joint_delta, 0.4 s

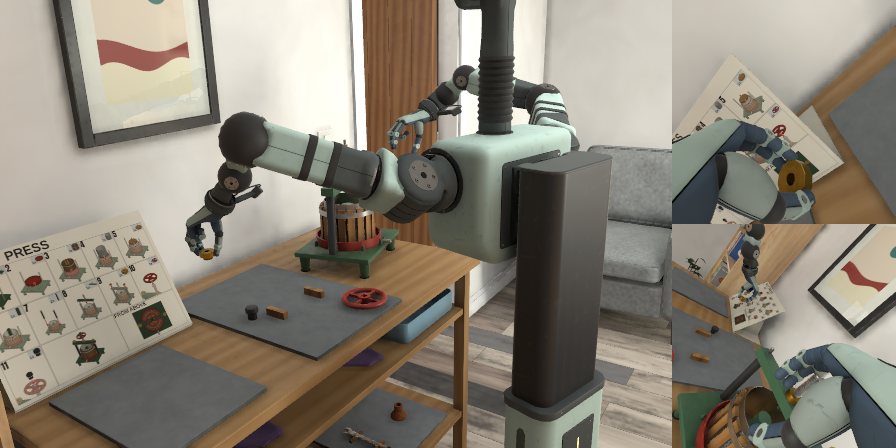R joints 115 56 82 81 55 -51 -106, 524 -208 334, -2 35 -94, 34 88 32, 48, tips 12 9 105, 20 69 105, 6 70 105, -8 34 56. L joints 143 61 33 109 62 16 -23, 504 413 199, 0 1 -100, -88 -48 -1, 29, tips 13 -18 104, 20 -58 105, 5 -60 105, -8 -36 47. Torso joints 822. Base. Camera -689 945 643, 76 -57 -30, -61 -79 -5

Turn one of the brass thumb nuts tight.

R502499499498501498500501t500500500i500500500m500500500r500500500 L475354588516536431622485t499488497i499506499m500505499r500500500 T499 B500500500
